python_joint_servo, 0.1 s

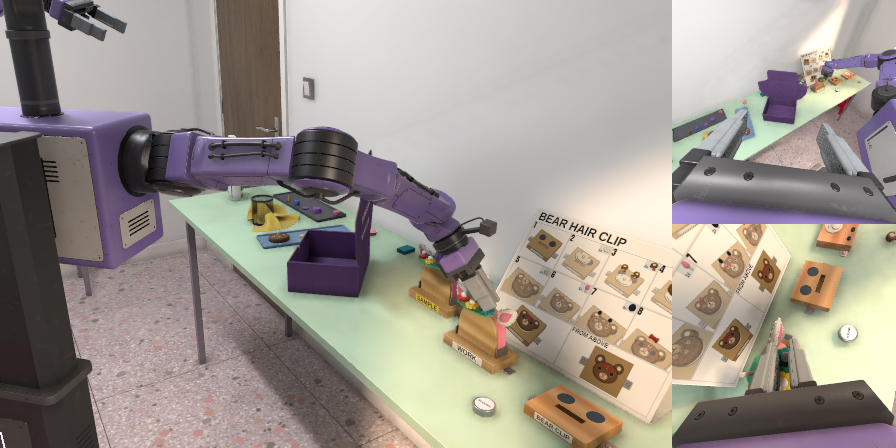R joints 63 113 88 91 37 74 81, 226 -797 144, -15 -59 -79, -97 26 -1, 17. L joints 135 58 88 97 129 79 -61, 438 110 638, 17 -87 -47, -98 -12 -15, 94. Torso joints 756. Base. Camera -773 -725 647, 92 22 -34, 23 -97 0
right.servo_j([1.099, 1.965, 1.532, 1.596, 0.649, 1.296, 1.405])
right.gripper.move(0.017)
left.servo_j([2.358, 1.017, 1.536, 1.694, 2.247, 1.376, -1.058])
left.gripper.move(0.094)
torso.move(0.756)
base.move(0.000, 0.000, 0.000)

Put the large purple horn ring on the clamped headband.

right.servo_j([1.069, 2.021, 1.610, 1.694, 0.634, 1.369, 1.383])
left.servo_j([2.357, 1.021, 1.536, 1.698, 2.248, 1.374, -1.059])
torso.move(0.757)
